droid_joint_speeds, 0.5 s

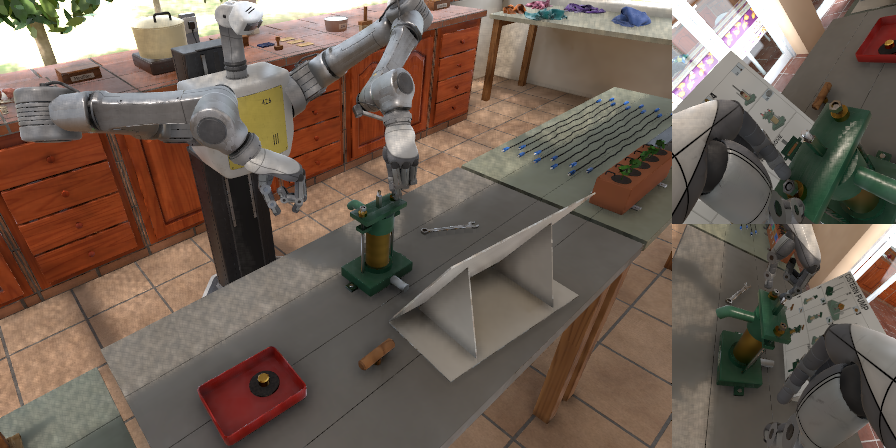R joints 106 82 -86 114 120 -54 -8, 596 -225 264, 0 0 -100, 51 86 0, 11, tips 15 31 134, 16 70 135, 7 47 80, -11 43 71. L joints 121 53 -110 112 85 -38 58, 658 38 224, -1 0 -100, -85 53 1, 10, tips 16 -32 134, 16 -70 135, 7 -47 76, -11 -43 71. Torso joints 596. Base. Camera 1269 -652 765, -63 53 -57, 65 76 -3

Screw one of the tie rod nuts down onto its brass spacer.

[0.00, 0.00, 0.00, 0.00, 0.00, 0.00, 0.00, 0.89, 0.000, 0.000, 0.000, 0.000, 0.000, 0.000, 0.000, 0.000, 0.000, 0.000, 0.000, 0.000, 0.24, -0.51, -0.11, -0.19, 0.29, -1.05, 1.87, 0.90, 0.000, 0.000, 0.000, 0.000, 0.000, 0.000, 0.000, 0.000, 0.004, 0.000, 0.000, 0.000, 0.000, 0.000, 0.000, 0.000]
